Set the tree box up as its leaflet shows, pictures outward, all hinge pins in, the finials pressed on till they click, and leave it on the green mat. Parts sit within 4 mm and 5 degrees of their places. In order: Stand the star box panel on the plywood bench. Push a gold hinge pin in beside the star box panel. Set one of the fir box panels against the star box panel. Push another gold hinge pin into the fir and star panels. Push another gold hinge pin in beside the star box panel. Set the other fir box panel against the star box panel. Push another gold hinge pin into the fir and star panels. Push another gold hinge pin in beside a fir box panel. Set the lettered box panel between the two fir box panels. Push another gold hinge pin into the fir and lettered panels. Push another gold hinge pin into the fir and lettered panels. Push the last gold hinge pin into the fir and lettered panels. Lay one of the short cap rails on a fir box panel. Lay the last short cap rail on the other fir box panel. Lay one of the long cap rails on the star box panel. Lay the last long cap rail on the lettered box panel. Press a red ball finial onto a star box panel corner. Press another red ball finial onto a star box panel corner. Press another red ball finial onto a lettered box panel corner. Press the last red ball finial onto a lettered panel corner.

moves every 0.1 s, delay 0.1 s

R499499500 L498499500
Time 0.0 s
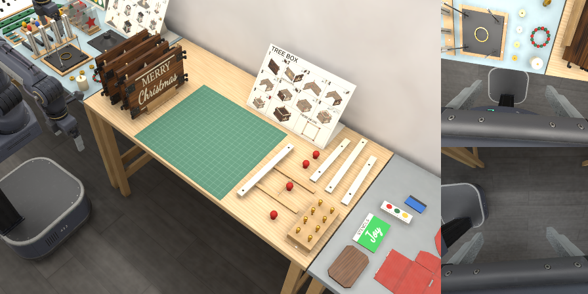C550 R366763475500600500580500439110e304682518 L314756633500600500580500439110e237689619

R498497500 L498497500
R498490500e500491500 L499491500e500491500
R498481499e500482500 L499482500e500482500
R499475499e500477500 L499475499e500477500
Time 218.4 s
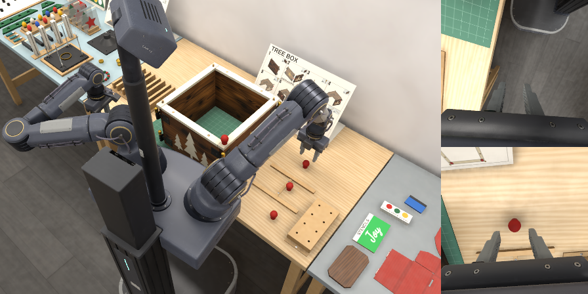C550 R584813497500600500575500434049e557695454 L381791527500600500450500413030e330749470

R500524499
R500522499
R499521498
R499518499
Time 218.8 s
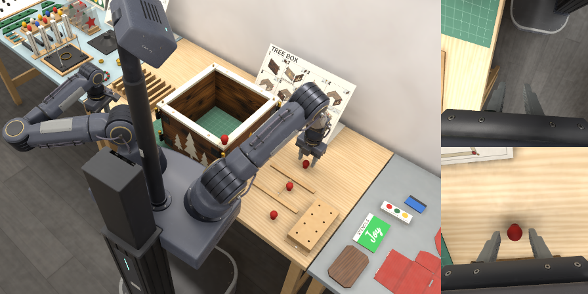C550 R584822496500600500575500434049e559700457 L381791527500600500450500413030e330749470

R500510499
hold
hold
R500499499500500500460
R500499499500500500460
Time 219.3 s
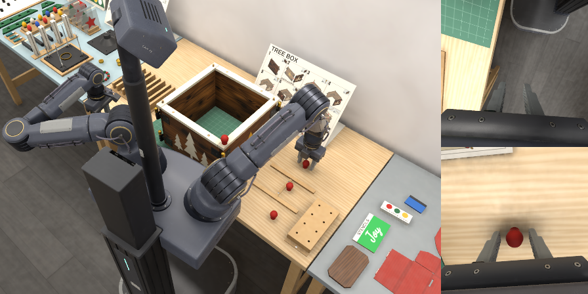C550 R584826496500600500575500434049e560703458 L381791527500600500450500413030e330749470

R500499500500500500460
R500499500500500500460
R499499499500500500471
hold
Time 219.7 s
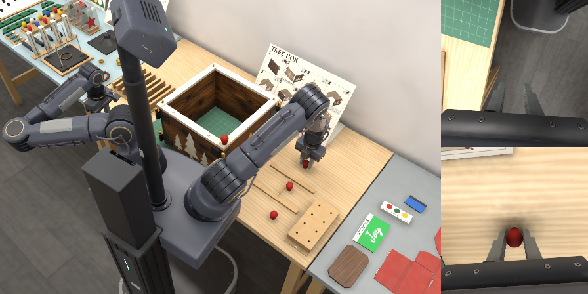C550 R584826496500600500575500434027e560703459 L381791527500600500450500413030e330749470

hold
hold
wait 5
R500487500
R500473500
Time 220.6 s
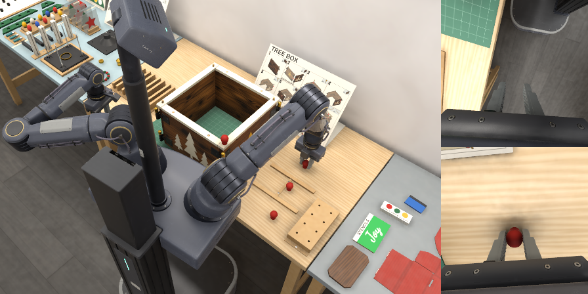C550 R584824496500600500575500434027e560702458 L382791527500600500450500413030e330749470

R497462503e491477486
R492458507
R486454515
R480452523
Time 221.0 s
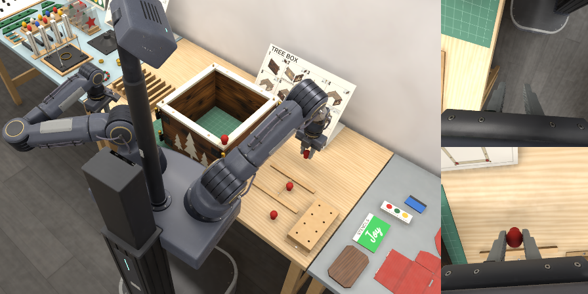C550 R582809499500600500575500434027e556694454 L381791527500600500450500413030e330749470

R477450527
R477451527
R476450527
R477451526
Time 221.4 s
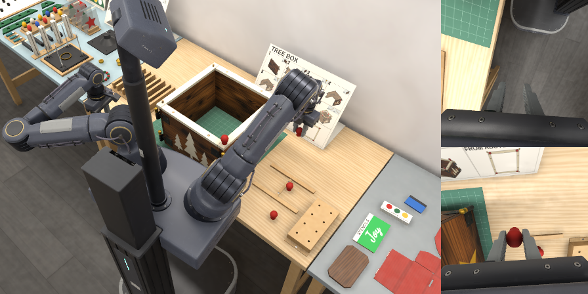C550 R572789511500600500575500434027e547685453 L381791527500600500450500413030e330749470

R477449527
R477451526
R477452526
R476455528
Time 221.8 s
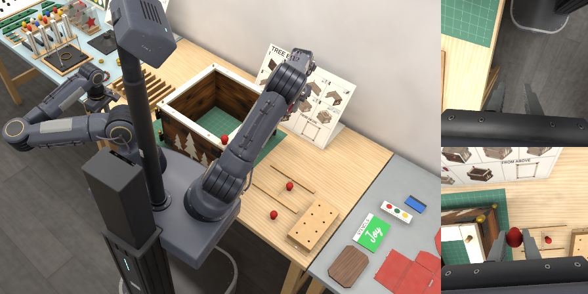C550 R561765524500600500575500434027e538679454 L381791527500600500450500413030e330749470

R474469531
R474490530
R481506521
R490513511
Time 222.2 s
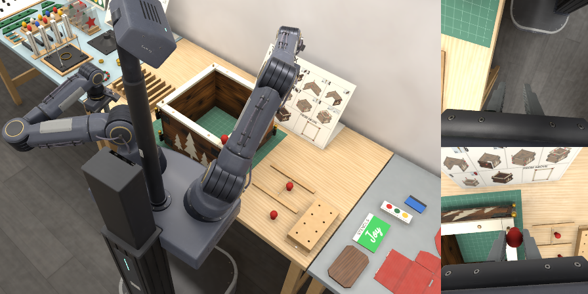C550 R551758536500600499575500434027e533681462 L381791527500600500450500413030e330749470

R498510502
R500504499
hold
hold
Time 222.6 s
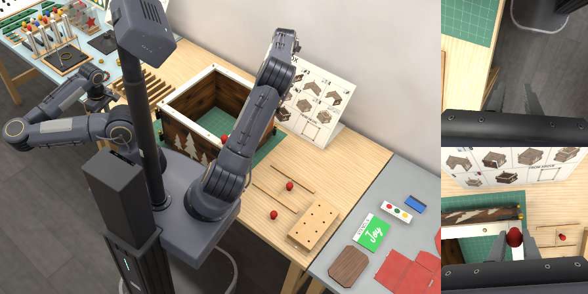C550 R551761537500600500575500434027e533682464 L381791527500600500450500413030e330749470

hold
hold
R501499498
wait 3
R497503493
R493506489
R494507491
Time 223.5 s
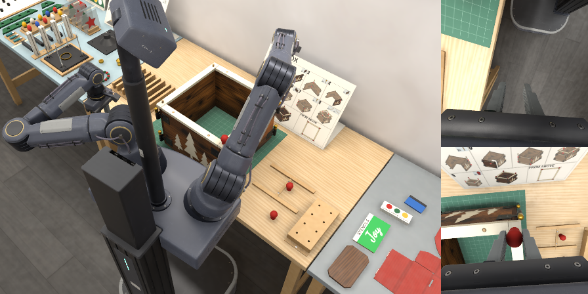C550 R550762536500600500575500434027e533681463 L381791527500600500450500413030e330749470

R498507495
R500507498
R500507498
R500507499
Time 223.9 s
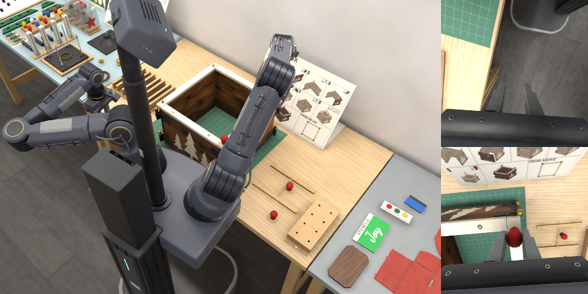C550 R549765534500600500575500434027e533681462 L381791527500600500450500413030e330749470

R500508499
R501509499
R501508498
R501508498
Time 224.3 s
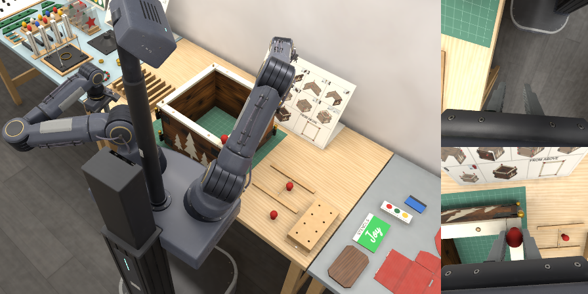C550 R548768534500600500575500434027e533681463 L381791527500600500450500413030e330749470

hold
hold
R501503498
R501499498
R500497498
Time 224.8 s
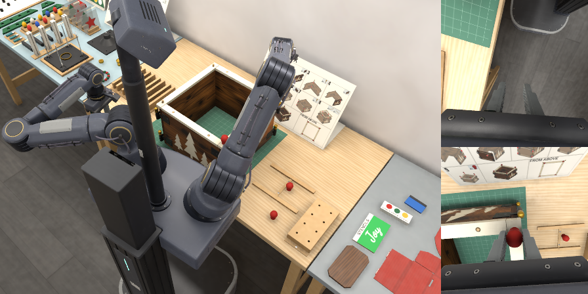C550 R549768534500600500575500434027e533681463 L381791527500600500450500413030e330749470

hold
hold
hold
R500498499500500500522
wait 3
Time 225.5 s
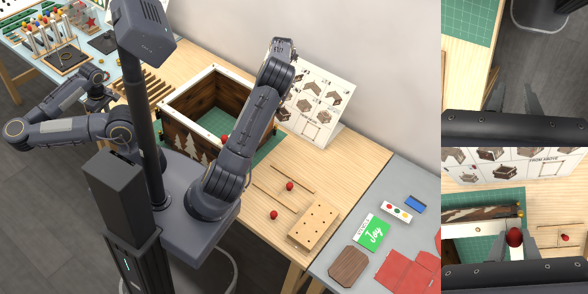C550 R549768534500600500575500434027e533681463 L381791527500600500450500413030e330749470

hold
R500499498
R500497498
R500487498
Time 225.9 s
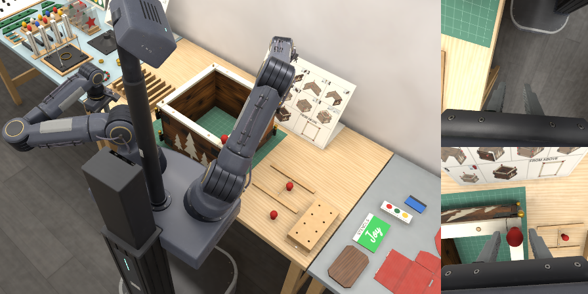C550 R549767534500600500575500434049e533681462 L381791527500600500450500413030e330749470

R501476497
R502470491
R504471481
R508486466
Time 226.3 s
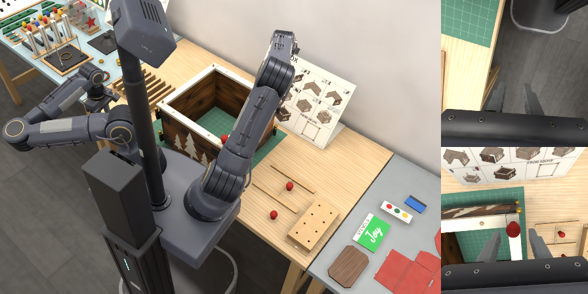C550 R549759533500600500575500434049e532679459 L381791527500600500450500413030e330749470

R512504452
R514522449
R512534454
R511539456
